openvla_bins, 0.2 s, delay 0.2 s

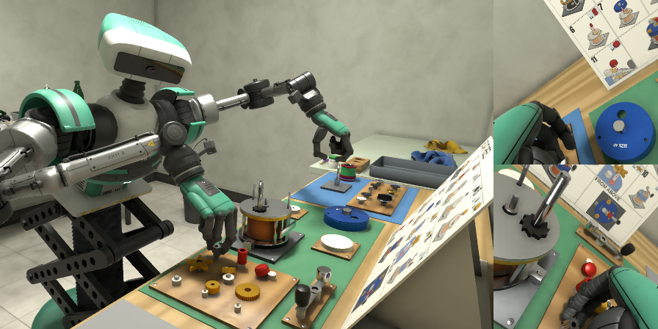R -60 157 700, -6 97 25, 85 18 -49, 7, tips 16 36 125, 24 58 125, 6 58 126, -10 40 61, -21 40 55. L 224 -6 961, -5 97 25, -90 -15 41, 9, tips 18 -30 106, 18 -65 108, 7 -44 74, -10 -40 66, -21 -39 59. Base. Camera 356, 5 -97 -25

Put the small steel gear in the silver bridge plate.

128 121 126 128 128 128 0 128 128 128 128 128 128 128 128 128 128 128 127 128 129 127 128 128 128 128 128 128 26 128 128 128 128 128 128 128 128 128 128 128 128 128 128 128 128 128 128
